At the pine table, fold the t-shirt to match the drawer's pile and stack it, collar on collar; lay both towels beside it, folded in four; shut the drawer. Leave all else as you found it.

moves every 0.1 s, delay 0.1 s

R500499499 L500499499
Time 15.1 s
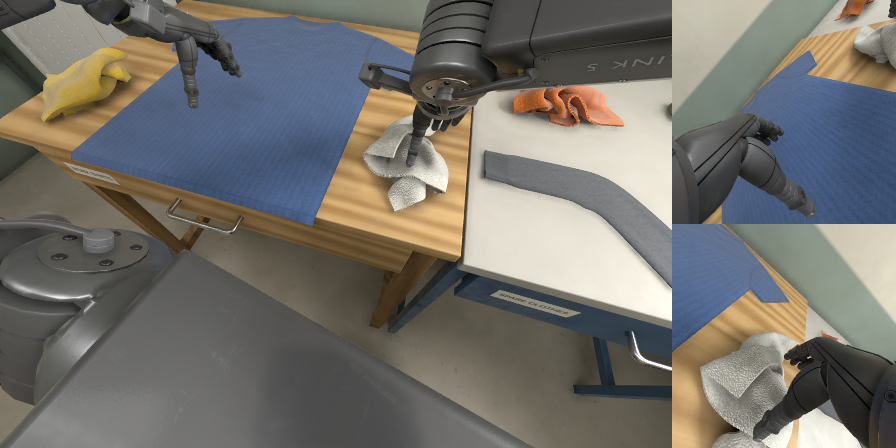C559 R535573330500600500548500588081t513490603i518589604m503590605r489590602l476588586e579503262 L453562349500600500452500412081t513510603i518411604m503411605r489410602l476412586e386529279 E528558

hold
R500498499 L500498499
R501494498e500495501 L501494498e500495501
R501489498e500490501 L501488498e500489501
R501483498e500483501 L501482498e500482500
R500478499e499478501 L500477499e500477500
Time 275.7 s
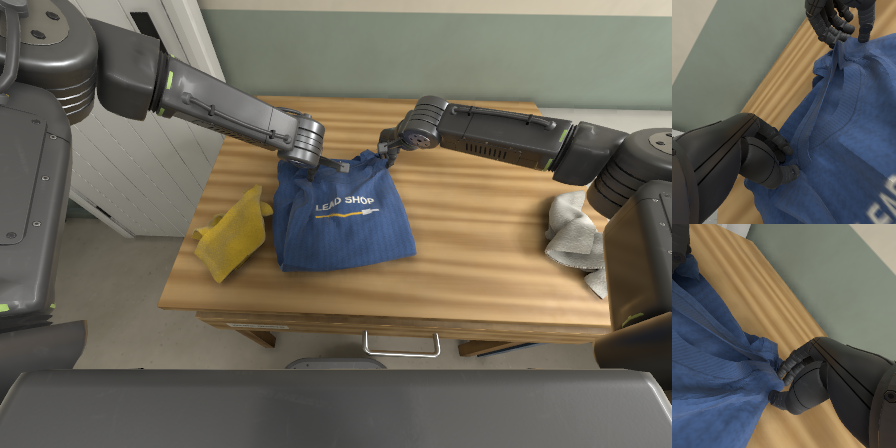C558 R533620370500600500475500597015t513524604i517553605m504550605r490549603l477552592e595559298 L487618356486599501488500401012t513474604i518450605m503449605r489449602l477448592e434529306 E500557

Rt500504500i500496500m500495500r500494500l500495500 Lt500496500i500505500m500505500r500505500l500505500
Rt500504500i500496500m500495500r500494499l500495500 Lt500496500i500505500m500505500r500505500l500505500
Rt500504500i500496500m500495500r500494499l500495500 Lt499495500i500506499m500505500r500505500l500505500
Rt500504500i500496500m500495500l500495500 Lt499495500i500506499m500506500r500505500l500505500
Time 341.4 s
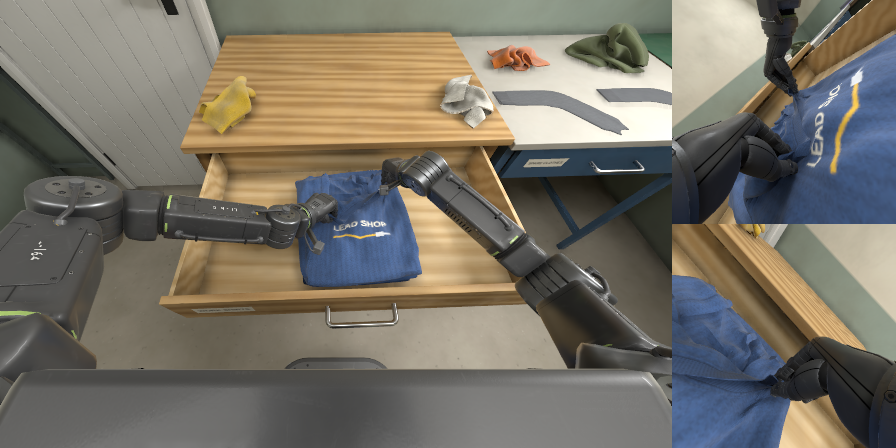C558 R536638366497599514477486596000t513532606i519544606m503538606r489539602l476540592e589602278 L498645344521594528444535425000t513470606i518457606m503457608r489461603l477460592e412576297 E500557

hold
hold
L501499500
hold
hold
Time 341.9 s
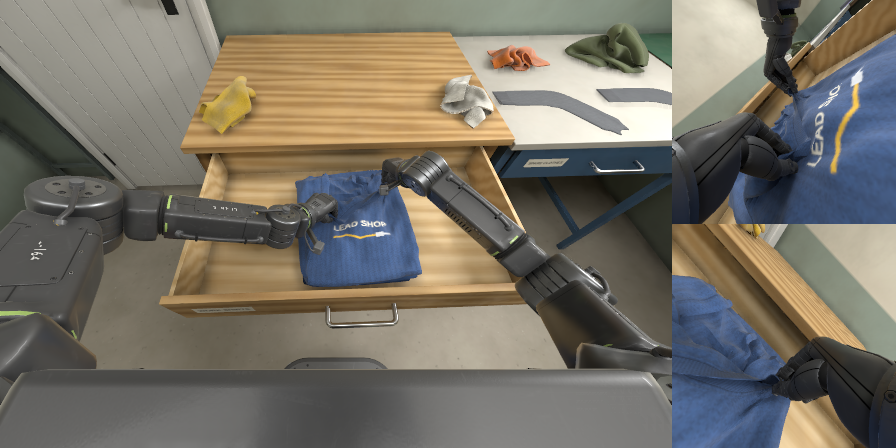C558 R536638366497599514477486596000t512534605i518545606m504536605r489538602l476540592e590602278 L499645345521594528444535425000t513470606i519457606m504457608r489461603l477460592e412576297 E500557

hold
L500500500
hold
L501500500
hold
L501499500
hold
L500499501
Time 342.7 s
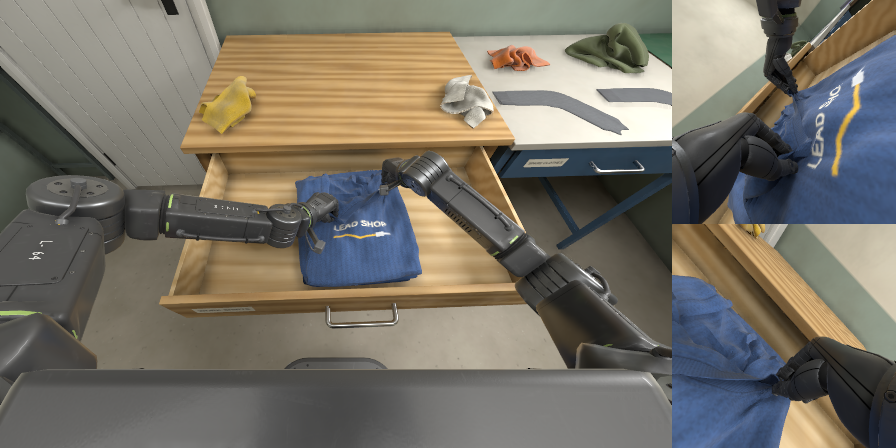C558 R536638366497599514477486596000t512534605i518545606m504536605r489538602l476540592e590602278 L499645345521594528444535425000t513470606i519457606m504457608r489461603l477460592e413576298 E500557

hold
L500500500
hold
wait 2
R499498501 L497494504498497500500
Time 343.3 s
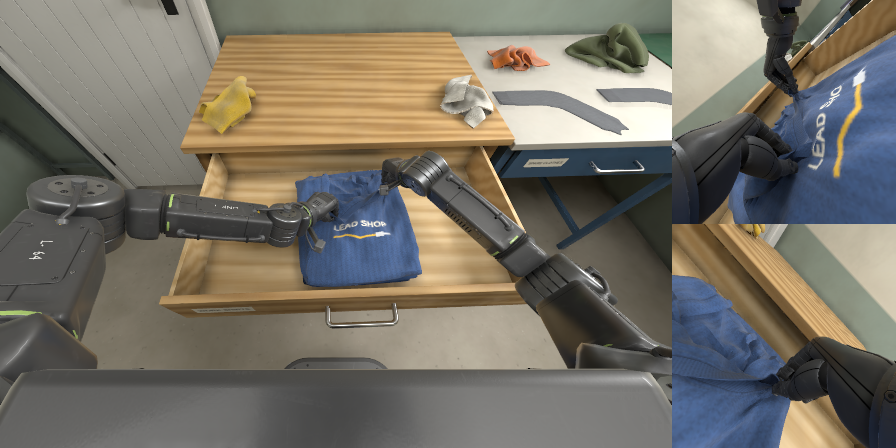C558 R536638366497599514477486596000t512534605i518545606m504536605r489538602l476540592e590602278 L499645345521594528444535425000t513470606i519457606m504457608r489461603l477460592e413576298 E500557

R499496503 L494488508496495500500
R499494504 L491484511495493500500
R499494504 L489482512495493500500e499479506
R499494504 L489482512494492500500e499477506
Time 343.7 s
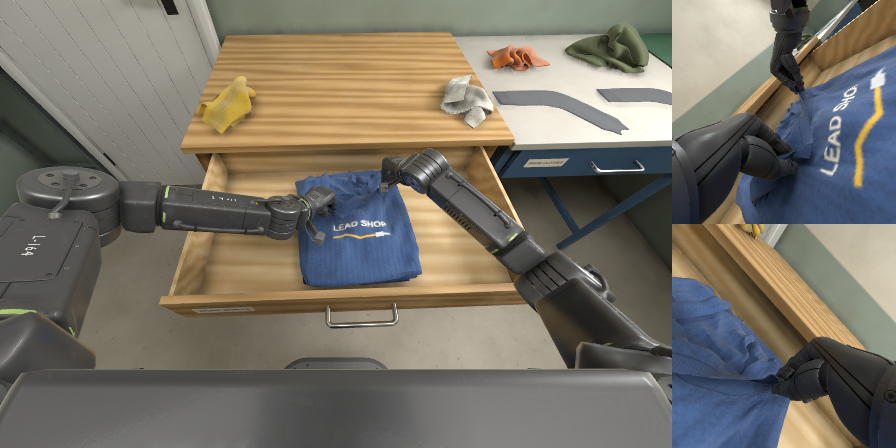C558 R536637367497599514477486596000t512534605i518545606m504536605r489538602l476540592e589602279 L497642348519595525448531420000t513470606i519457606m504457608r489461603l477460592e412573298 E500557

R499494504 L489482512494492500500e500477506
R499494505 L489482512494492500500
R499493505 L489482513494492500500
R499493505 L489482513495492500500
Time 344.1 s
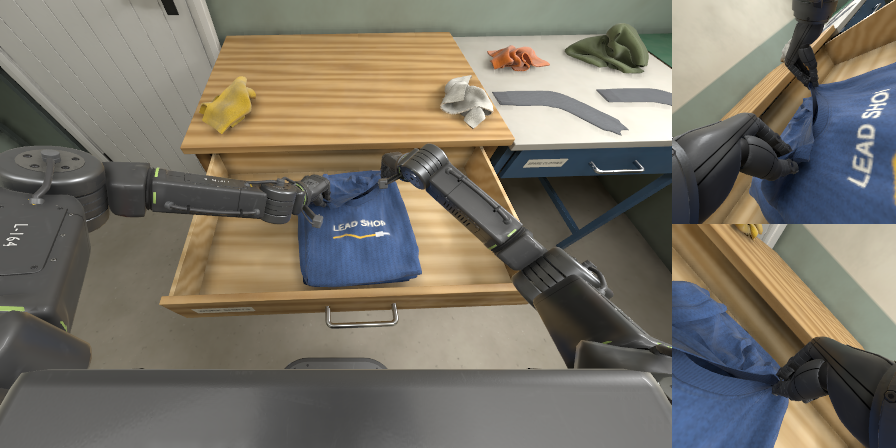C558 R536636369497599513477486596000t512534605i518545606m504536605r489538602l476540592e588601280 L493637352518596520455526414000t513470606i519457606m504457608r489461603l477460592e412567300 E500557

R499494504 L490483512495493500500
R499496502 L492488508
R499497501 L496493504498497500500
hold
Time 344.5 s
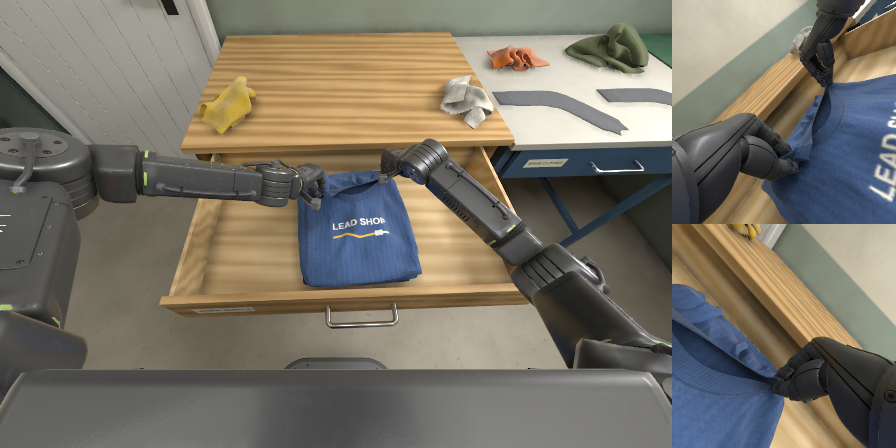C558 R535634370497599514477486596000t512534605i518545606m504536605r489538602l476540592e587600282 L490632356516597516462521410000t513470606i519457606m504457608r489461603l477460592e412561301 E500557

hold
hold
hold
R499500502499500500500 L497501506496496497500
R497501505497501499500 L495502514492492494500
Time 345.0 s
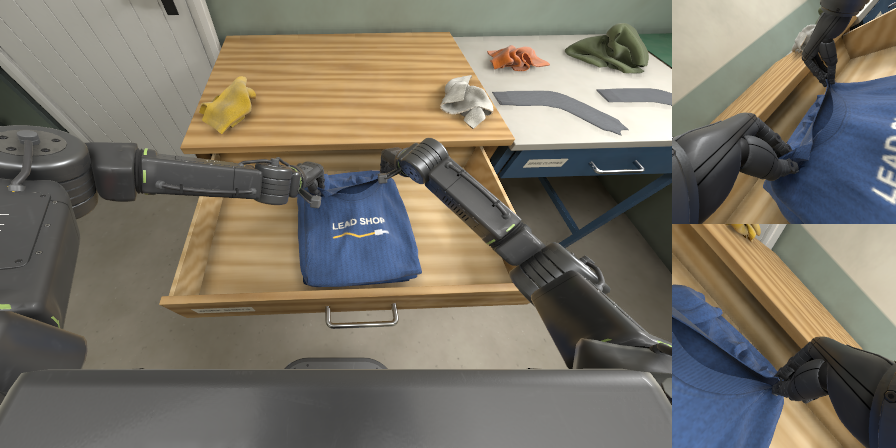C558 R535634371497599514477486596000t512534605i518545606m504536605r489538602l476540592e587600282 L490632356516597516463521410000t513470606i519457606m504457608r489461603l477460592e412560301 E500557

R496501508496502499500 L493503520490489492500
R495502509496502499500 L492503523489487491500e509495505
R495501510497502499500 L492503523488487491500
R496502510497502499500 L492503522488487491500
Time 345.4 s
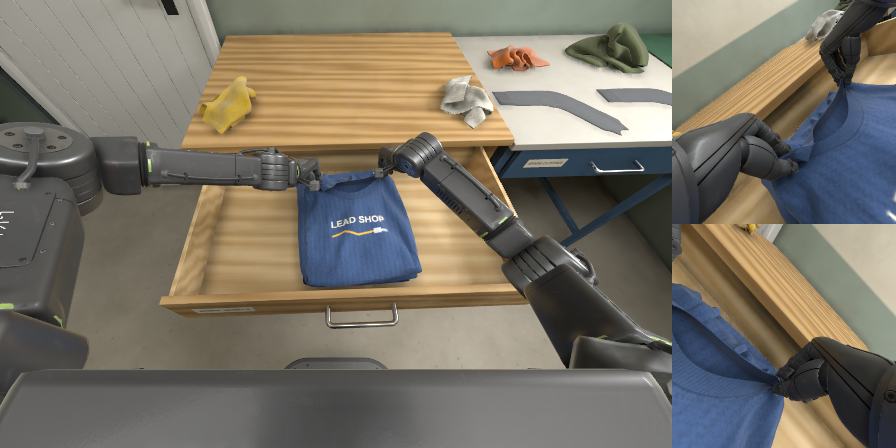C558 R534635373498600509479490597000t512534605i518545606m504536605r489538602l476540592e584599285 L488633362524597507476512404000t513470606i519457606m504457608r489461603l477460592e414560302 E500557

R496503509497502499500 L493505520490488490500
R496505509496502499500 L493508518491488490500
R496507508496502499500 L493510517491489490500
R496507508496502499500 L494511516491490490500
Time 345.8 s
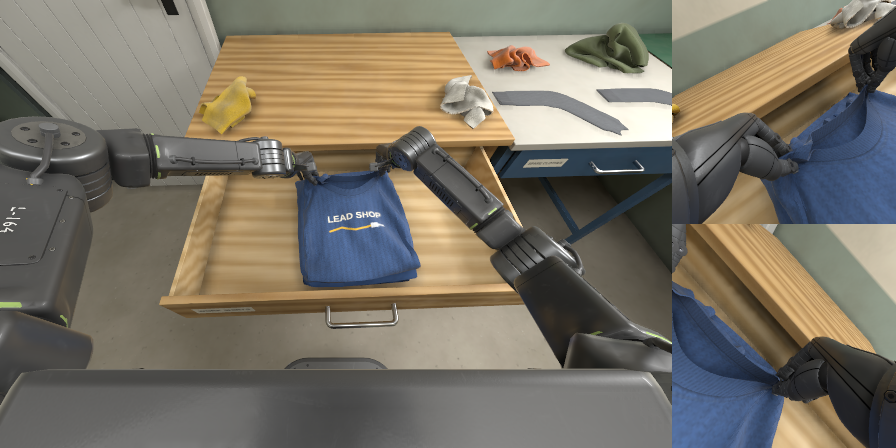C558 R533637377499600505481495598000t512534605i518545606m504536605r489538602l476540592e580598288 L486635369534594499490502400000t513470606i519457606m504457608r489461603l477460592e417559304 E500557

R496507508497502499500 L494512516491491489500
R496507508497502499500 L494511515492491490500
R497505505 L496507510495493493500
R498502503499501500500 L497503505498496496500
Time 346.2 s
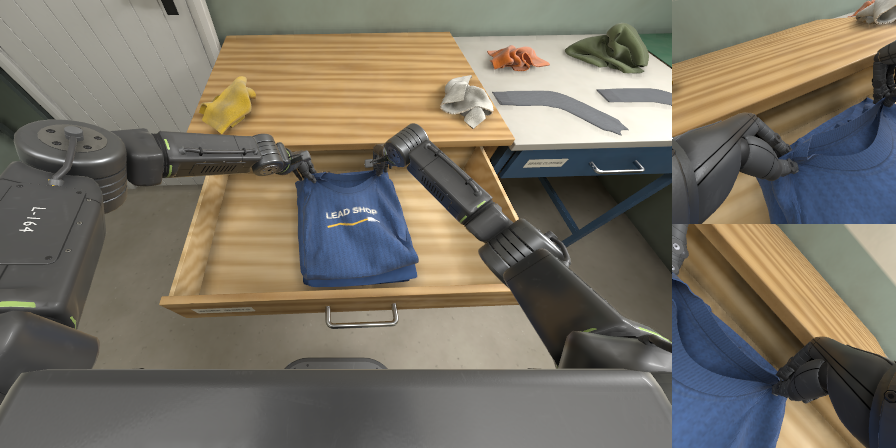C558 R531639379500600501483499599000t512534605i518545606m504536605r489538602l476540592e575597291 L485639374545589493500492400000t513470606i519457606m504457608r489461603l477460592e420561305 E500557

hold
R500499499
hold
hold
hold
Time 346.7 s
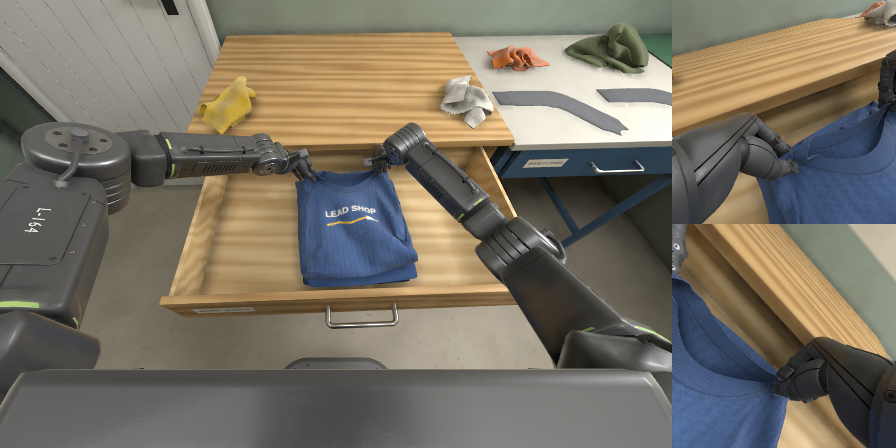C558 R531640380500600500484500599000t512534605i518545606m504536605r489538602l476540592e574597292 L484640375547588493502491400000t513470606i519457606m504457608r489461603l477460592e421562305 E500557

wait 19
R500502498 L501503499
R501505496 L501507499
R502507495 L500510498
R502507495 L500510498
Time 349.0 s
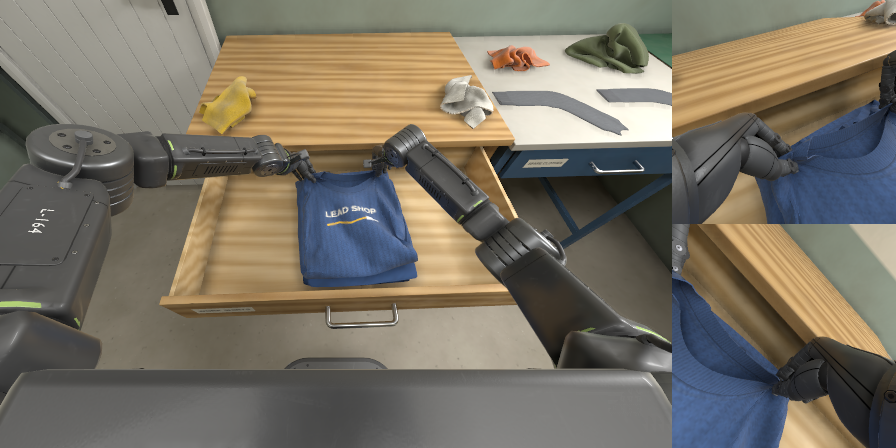C558 R531641379500600500484500599000t512534605i518545606m504536605r489538602l476540592e574597291 L485641375547588493502491400000t513470606i519457606m504457608r489461603l477460592e422563305 E500557

L500508498
Le505502502
hold
hold
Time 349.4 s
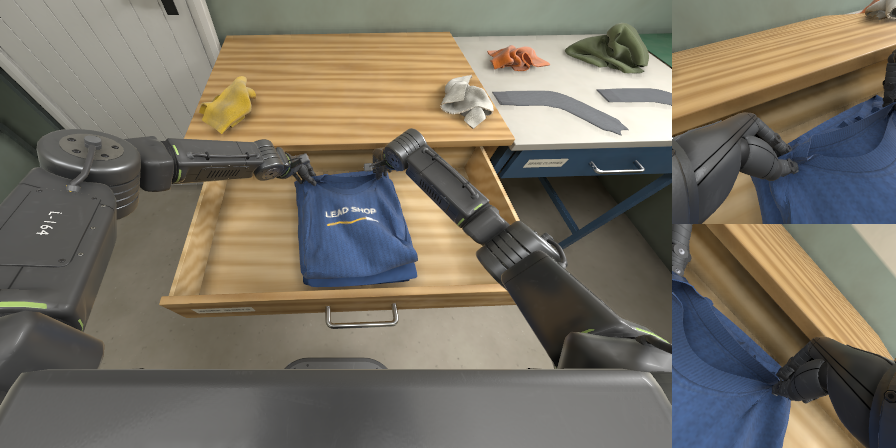C558 R532642379500600500484500599000t512534605i518545606m504536605r489538602l476540592e575598291 L485644375547588493502491400000t513470606i519457606m504457608r489461603l477460592e422565305 E500557

hold
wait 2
Rt502514495i500491497m500499499 Lt500484495i498508497m499507496
Rt502507498i500497499m499506501r500506501l499505501 Lt500491497i499502499m499501497r500494500l499495501
Rt501496499i500507500m499511501r500514502l499511501 Lt500501499i500491501m499492499r500490500l499488501
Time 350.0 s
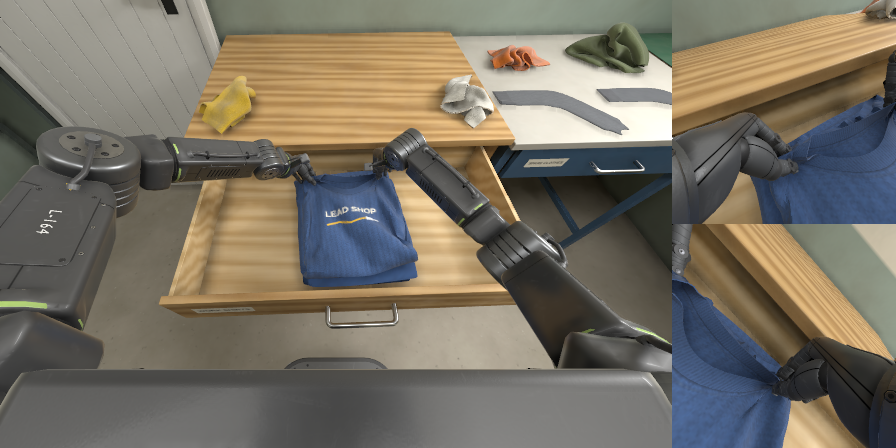C558 R532642379500600500484500599000t512534605i518545606m504537604r489539602l476540592e575598291 L485643375547588493502491400000t513470606i518457606m503457607r489461602l477460592e423564305 E500557

Rt500491499i499510500m500517501r499514500l500513500 L500499498t500506499i500490499m501489498r500485500l500485500
Rt500489499i499509498m500514500r501508499l500510500 Lt499508499i500489499m501489498l501489499
Ri499507498m500511500r501505499l501505499 Li500494499m500494499r500492500
Rt500497500m500507500l501504499 Lt500503500m500498500l501497499
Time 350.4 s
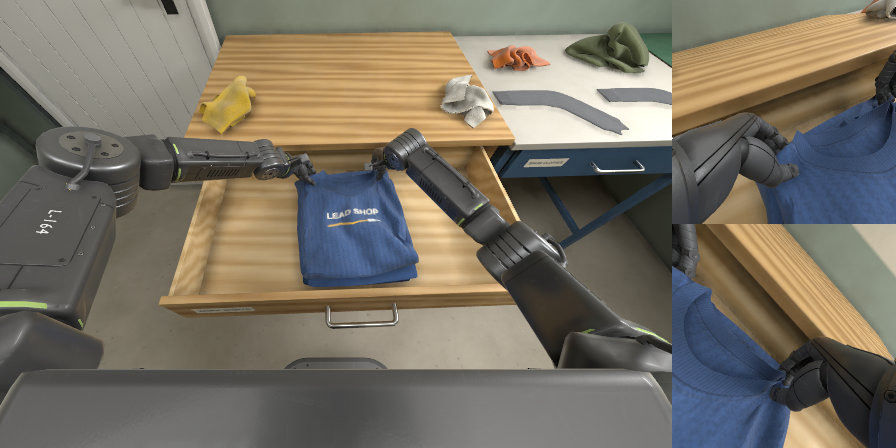C558 R532642379500600500484500599015t513526604i518554605m503553605r489552602l476553592e575598291 L485643375547588493502491400016t513475604i518446605m504446605r489447602l477445592e423564305 E500557

Ri500501499m500503500
Ri501499500m500499500 Li500501500l500499500
Ri501498501
Ri500498501m500498500
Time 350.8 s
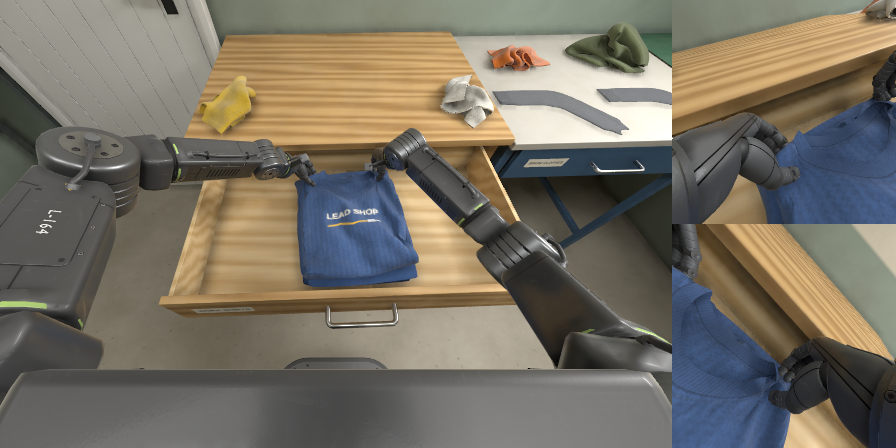C558 R532642379500600500484500599019t513524604i518556604m503556605r490554603l477556591e575598291 L485643375547588493502491400018t513476605i518445605m503445605r489445602l477443592e423564305 E500557

hold
R500497499501500500500 L499497498
R500490499503500501500e505497500 L498491499
R500483499506500501500 L496486499
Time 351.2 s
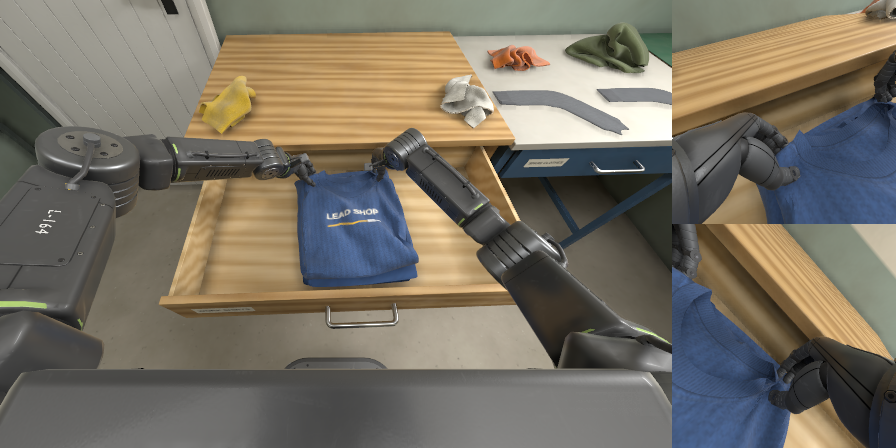C558 R532642379500600501484499599018t513524604i517554605m503555605r490555603l477556591e575598290 L484643375547588493502491400018t513476605i518446605m503445605r489445602l477443592e422564305 E500557

R501479499508500501500 L495482499
R503478495508498501500 L493480497501502501500
R510480486506493502500 L490478492504506504500
R516481477504488502500 L486478486507510507500
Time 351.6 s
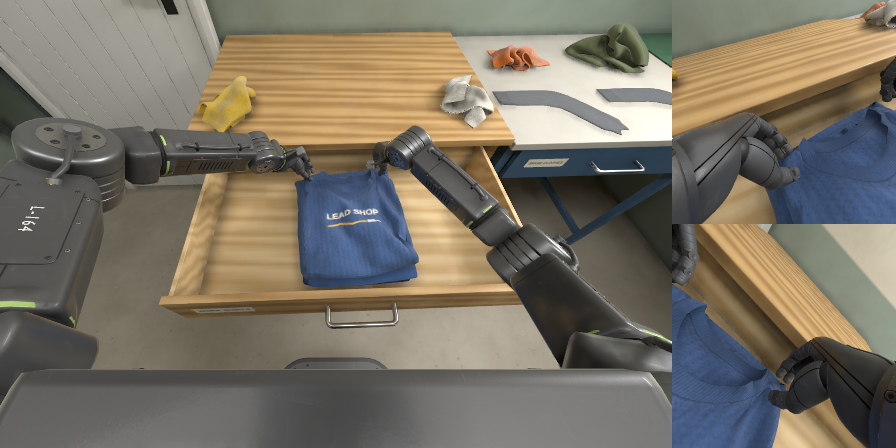C558 R532635378499600509483491598018t513524604i517554605m503555605r490555603l477556591e579598289 L482638375547588493501492400018t513476605i518446605m503445605r489445602l477443592e420561305 E500557

R521482471503485501500 L484477482509513510500
R522483468503484501500 L483477481510514511500e477480490
R523483468502484501500e541489477 L483477481510514511500e478478489
R523484468502483501500 L483477481510514510500
